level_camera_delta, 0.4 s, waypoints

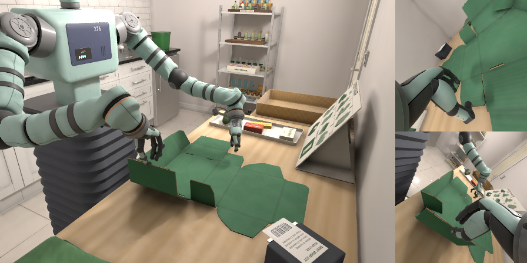R -119 371 642, 2 100 1, 55 -2 84, 17, tips 12 24 104, 17 52 105, 3 55 105. L 151 492 935, 0 99 -12, -9 12 99, 31, tips 13 -9 93, 13 -70 94, 5 -36 62. Base. Camera 528, 1 41 91, 100 -2 0

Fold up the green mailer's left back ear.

R531491565497523502544t500479500i500523500m500522500 L507506506501500499497t500498498i501503497m501500500 B500500500
